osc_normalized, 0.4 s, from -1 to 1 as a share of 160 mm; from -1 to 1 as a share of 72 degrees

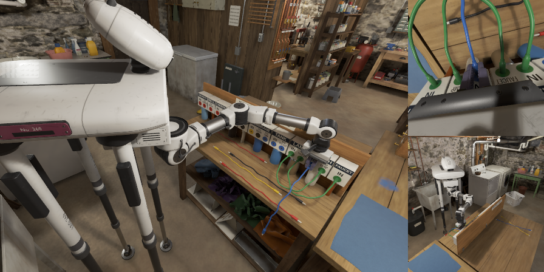R 874 -43 1002, 9 5 -99, -52 86 0, 11. Base. Camera 243 -577 1625, 17 79 -59, 98 -18 4

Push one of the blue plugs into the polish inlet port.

[0.000, 0.000, 0.000, 0.000, 0.000, 0.000, 0.99, 0.000, 0.000, 0.000]
